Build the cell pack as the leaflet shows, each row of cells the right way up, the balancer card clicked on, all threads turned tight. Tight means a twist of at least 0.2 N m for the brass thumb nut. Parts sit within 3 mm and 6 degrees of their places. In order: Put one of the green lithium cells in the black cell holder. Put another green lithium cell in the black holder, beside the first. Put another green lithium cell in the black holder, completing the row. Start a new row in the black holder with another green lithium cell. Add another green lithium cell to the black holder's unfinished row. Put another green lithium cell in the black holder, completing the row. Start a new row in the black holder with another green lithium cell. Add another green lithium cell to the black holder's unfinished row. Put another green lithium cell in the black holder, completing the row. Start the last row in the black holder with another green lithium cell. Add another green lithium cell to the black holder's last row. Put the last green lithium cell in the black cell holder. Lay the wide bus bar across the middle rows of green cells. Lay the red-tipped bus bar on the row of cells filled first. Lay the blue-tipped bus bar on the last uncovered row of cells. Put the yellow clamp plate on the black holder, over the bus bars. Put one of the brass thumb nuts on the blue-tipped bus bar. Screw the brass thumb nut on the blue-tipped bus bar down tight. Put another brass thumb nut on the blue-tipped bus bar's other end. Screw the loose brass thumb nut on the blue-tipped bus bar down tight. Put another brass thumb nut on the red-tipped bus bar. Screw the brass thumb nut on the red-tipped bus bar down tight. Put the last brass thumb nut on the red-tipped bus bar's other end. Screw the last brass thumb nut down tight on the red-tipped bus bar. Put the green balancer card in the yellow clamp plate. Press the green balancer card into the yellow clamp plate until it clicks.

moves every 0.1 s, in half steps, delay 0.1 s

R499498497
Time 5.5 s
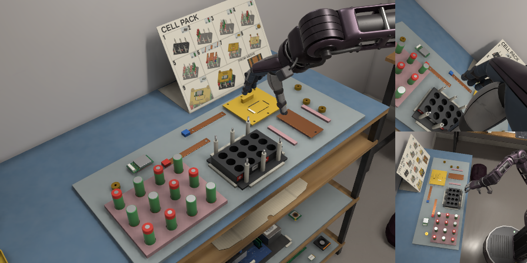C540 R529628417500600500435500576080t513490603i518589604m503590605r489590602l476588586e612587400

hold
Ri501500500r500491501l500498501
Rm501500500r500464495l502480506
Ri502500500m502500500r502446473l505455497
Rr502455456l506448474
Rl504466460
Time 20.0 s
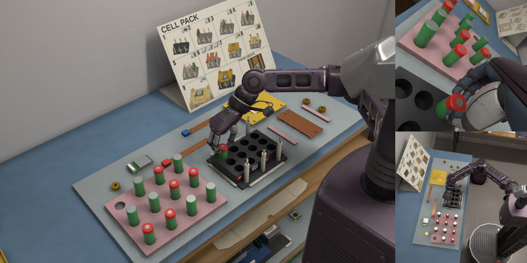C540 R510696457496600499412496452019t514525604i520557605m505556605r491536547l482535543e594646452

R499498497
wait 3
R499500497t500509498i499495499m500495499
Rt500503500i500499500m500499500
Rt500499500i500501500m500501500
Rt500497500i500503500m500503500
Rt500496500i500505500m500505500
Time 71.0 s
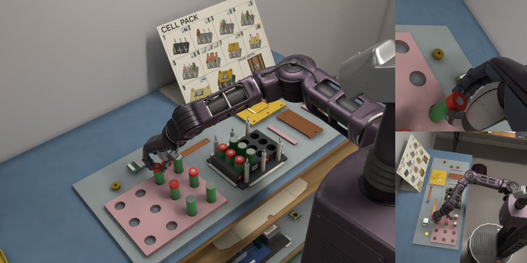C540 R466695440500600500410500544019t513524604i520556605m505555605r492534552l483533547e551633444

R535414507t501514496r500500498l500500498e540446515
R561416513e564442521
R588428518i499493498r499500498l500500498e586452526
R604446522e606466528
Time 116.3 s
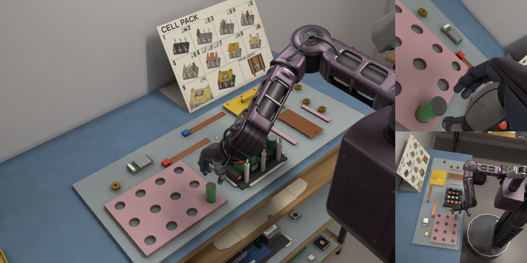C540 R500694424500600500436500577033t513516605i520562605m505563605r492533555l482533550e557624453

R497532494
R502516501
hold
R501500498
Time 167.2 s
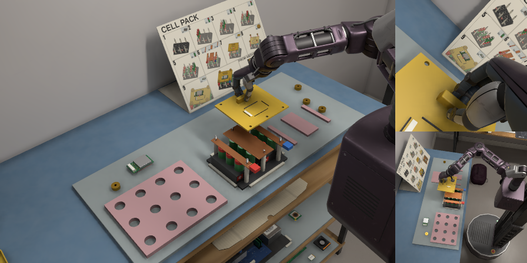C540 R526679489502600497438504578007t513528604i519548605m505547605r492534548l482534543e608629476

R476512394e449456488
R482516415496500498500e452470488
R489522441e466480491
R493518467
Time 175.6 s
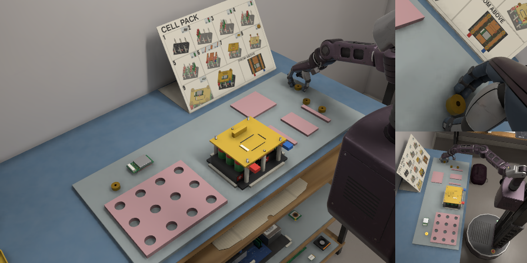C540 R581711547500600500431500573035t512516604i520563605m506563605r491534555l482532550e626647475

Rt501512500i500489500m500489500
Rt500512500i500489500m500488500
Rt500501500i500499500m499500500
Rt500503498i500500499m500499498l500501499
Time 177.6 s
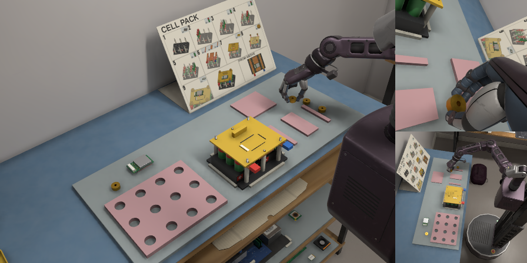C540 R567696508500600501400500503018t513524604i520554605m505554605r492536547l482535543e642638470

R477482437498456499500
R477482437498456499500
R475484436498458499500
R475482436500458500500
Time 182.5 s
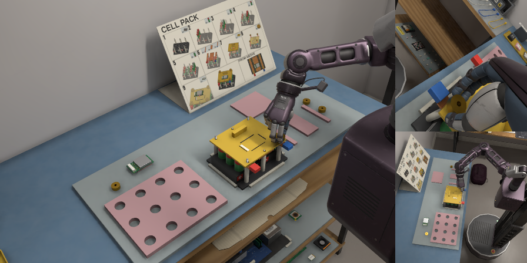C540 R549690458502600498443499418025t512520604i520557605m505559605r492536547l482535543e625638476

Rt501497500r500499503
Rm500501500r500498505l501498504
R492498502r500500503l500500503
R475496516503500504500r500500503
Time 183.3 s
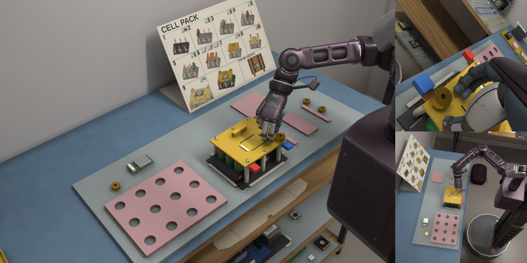C540 R544690459500600499443499418032t513517604i520561605m505562605r492534554l482533548e620639476

R559498455l501499502
R571500477r500499501l501499501
R557498504t509507501e552494488
R519498536t503503500
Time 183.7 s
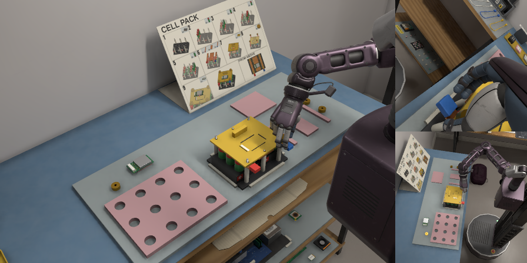C540 R555689454499600500442500418033t512516604i520561605m505562605r492534555l482533550e632638474

R478500552t500501500
R444502554
R428500540
R431502515m499492498
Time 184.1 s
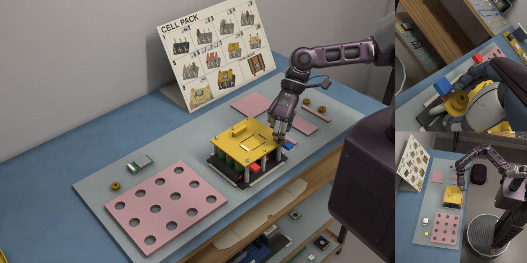C540 R548689463500600499443499418035t513517604i521567605m505564606r492533555l482533550e623639476

R453500481i499494500m500497499
R493500451i500499500m500499500e497490501
R531498439
R559498446m500501500
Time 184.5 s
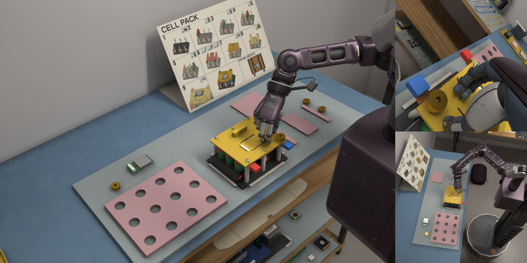C540 R544690457500600500442500418033t510516604i520561605m505561605r492533555l482533550e621638476

R569498465
R562498495t511506500
R534498525t506505500
R492500553t501501500
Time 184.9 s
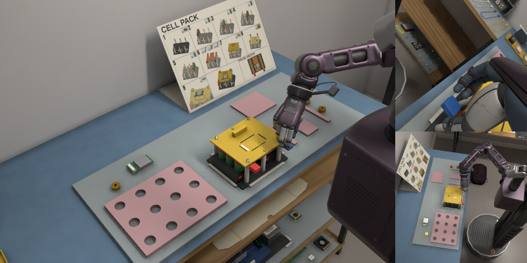C540 R556689455499600500442500418032t513517604i520562605m505562605r492533555l482533550e632638474

R456502556
R432502545e431500515
R428502527m498492499e434496512
R445500493i498494500
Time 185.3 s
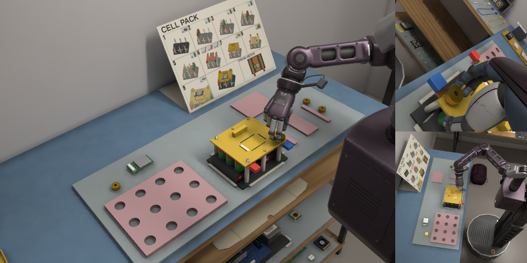C540 R545690464500600499443499418034t513517604i520564605m505563605r492533555l482533550e621638476

R477500458m500499500
R517496439502500501500
R550498441
R568500459
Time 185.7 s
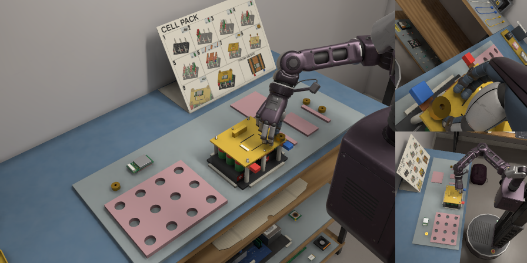C540 R546690456499600501442500418036t505513604i520562606m505562605r492533555l482533550e623638476

R567500482t509504501
R544498515t508508500e540498490
R508498543t502503500e505496498
R466502559t500501500e466496509
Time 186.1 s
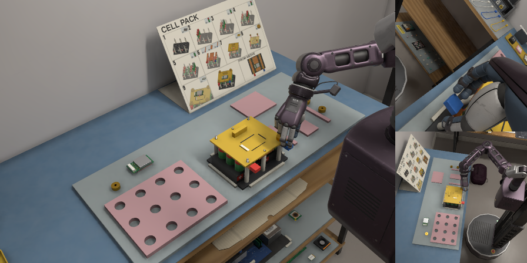C540 R556689456499600500443500418032t514517605i520561606m505562605r492533555l482533550e632638474

R440502552
R427500533
R437500507m499494499
R469502469t499500500m500499500
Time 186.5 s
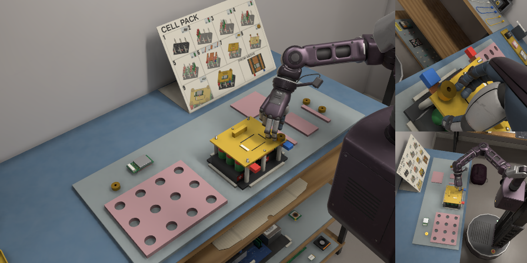C540 R544690463500600499443499418032t513517605i520562606m505562605r492533555l482533550e620638476

R503500445
R542498436
R563498450
R571500479e567494486
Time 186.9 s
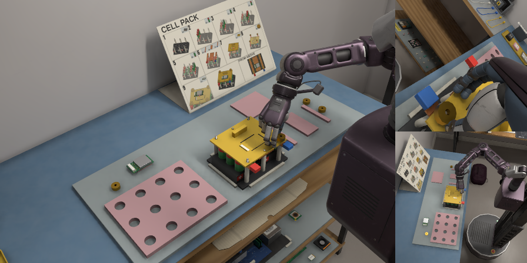C540 R548690455499600501443500418039t504510604i520562606m506562605r492533555l482533550e625638476

R557498504t511508500
R518498535t504504500
R478500552t501501500
R445502554
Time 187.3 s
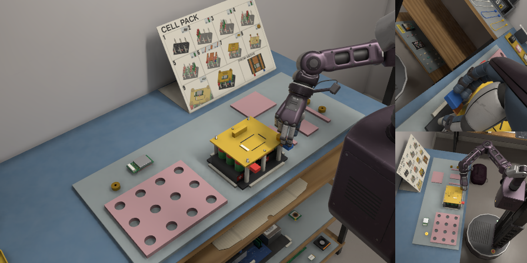C540 R554690459500600499443499418033t514517605i520562606m506564606r492533555l482533550e630638474

R430500541
R432502513m498492499
R453500481i499494499e460492506
R491498450m500499500
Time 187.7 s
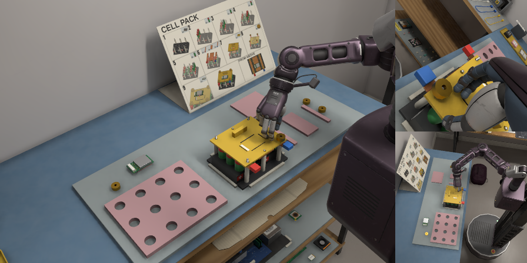C540 R542690462500600499443499418032t513517605i520562606m505561605r492533555l482533550e619638476

R531496439
R559498446i500501500m500501500
R568500467
R562500495t510506500
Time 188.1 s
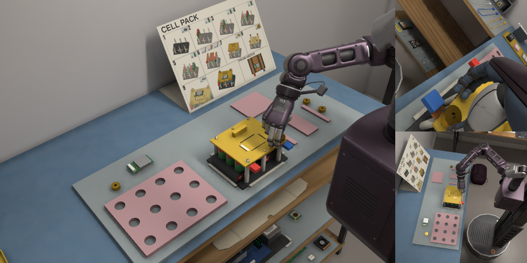C540 R551690454499600500443500418036t509513605i520562605m505562605r492533555l482533550e628637475

R536498526t505505500
R491500550t501501500
R456502556
R433500543t499500500e431498515
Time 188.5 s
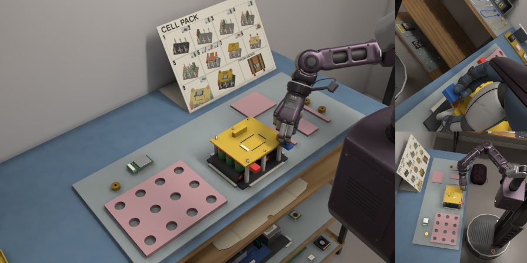C540 R554690459499600499443499418034t514517605i520562605m506566606r492533555l482533550e631638474

R431502526m499492499e434492512
R447500494i498493500
R476502460i499497500m500499500
R517496439i500499500
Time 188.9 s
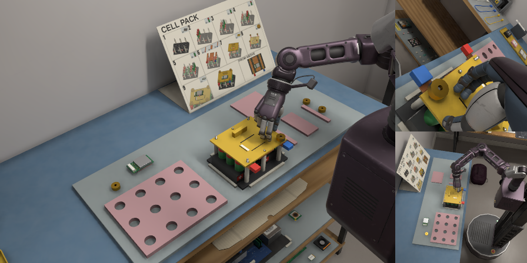C540 R543690462500600499443499418032t513517605i520562605m505561605r492533555l482533550e619638476

R549498440
R568498459
R567500482t509504500
R544500515t509508500
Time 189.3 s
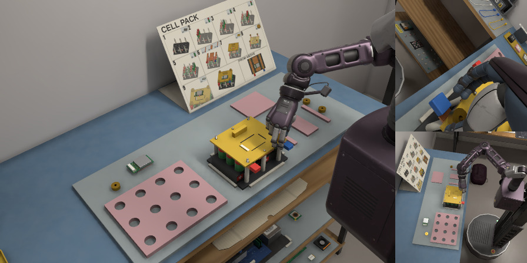C540 R553690453499600500443500418034t511515605i520561605m505562605r492533555l482533550e630637475

R508500543t502502500e505498498
R467500560e468498508
R441500550e440500513
R433502527t499500500e439500512
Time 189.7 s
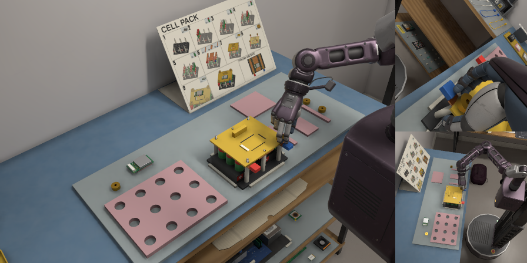C540 R551690461500600499443499418037t513517605i521566606m506567606r492533555l482533550e626637475

R446502507m499493499e455500507
R472500494m500498500
hold
Rm500501500
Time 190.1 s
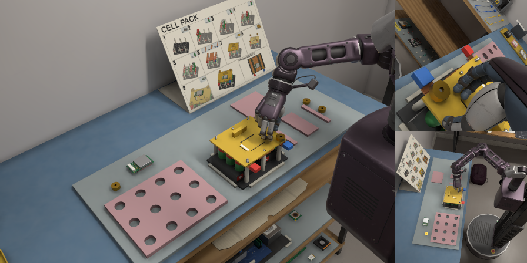C540 R544690462500600500443500418032t513517605i520562605m505561606r492533555l482533550e620637476

hold
hold
R499500486
R499500465
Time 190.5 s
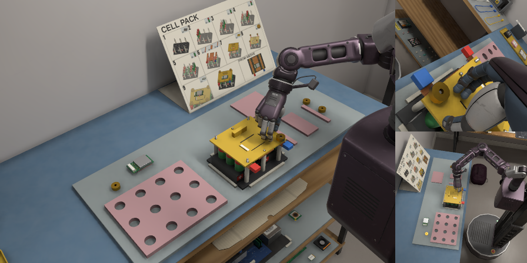C540 R544690462500600500443500418032t513517605i520562605m505562605r492533555l482533550e620637476

R519500449
R548498444
R567498466
R569500490t509505500e562494486
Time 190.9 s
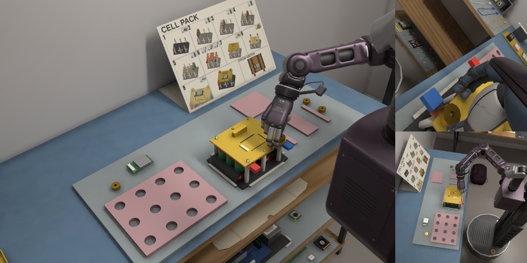C540 R551690454499600500443500418037t508512605i520562605m505562605r492533555l482533550e627637475

R538498523t506506500e530498491
R497500548t501502500e495498502
R459502555
R435500549501500498500t499499500
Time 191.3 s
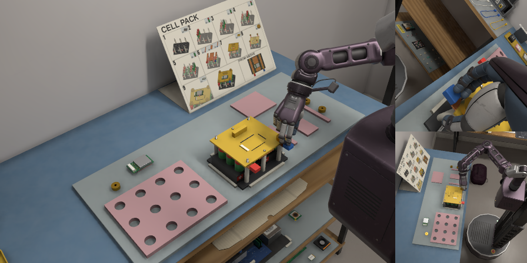C540 R553690460499600499443499418035t513517605i520561605m507568606r492533555l482533550e629637475

R428502527m498493499
R437502498m499494499
R473500462m500499500
R514496441
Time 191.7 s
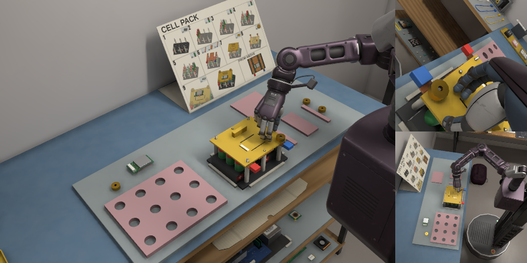C540 R542690461500600500443500418032t513517604i520562605m505561605r492533555l482533550e618638477

R550496441e551490494
R570500456e566490488
R567500482t507504500
R550498513t507508500
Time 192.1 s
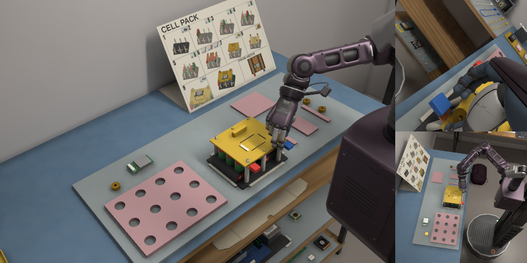C540 R553690453500600501443500418034t511515604i520562605m505562606r492533555l482533550e629636475

R508500543t502503500
R470502559t500501500
R440502552m500496499
R428500536m499493498
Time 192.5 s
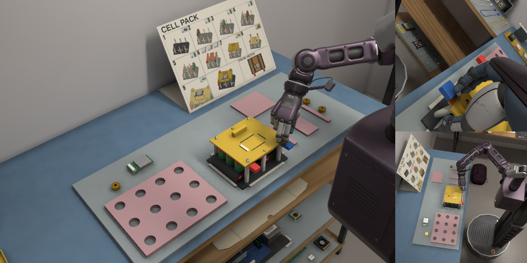C540 R551690461500600499443499418037t513517604i522566606m506568607r492533555l482533550e626637475

R439502508m499492498
R461502472i498495499m500498499
R503498445i500499500m500501500e504488500
R540496435
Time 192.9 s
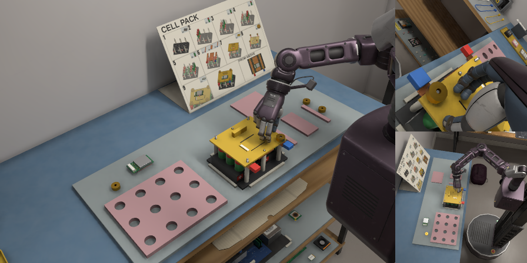C540 R543690459500600500443500418031t513517604i520561605m505561605r492533555l482533550e619637476

R563498450
R571500470t505502500
R554500502t509507500
R521498537t503503500
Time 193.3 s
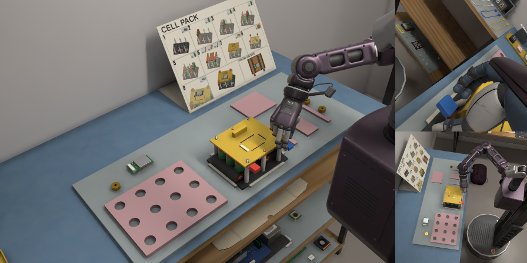C540 R555690454499600501443500418033t512516604i520562605m505562605r492533555l482533550e631636474

R478500557t500501500
R447502560t499500500e448500512
R431502540i499496499e429498514
R431502515i498496499m499492499e435498510
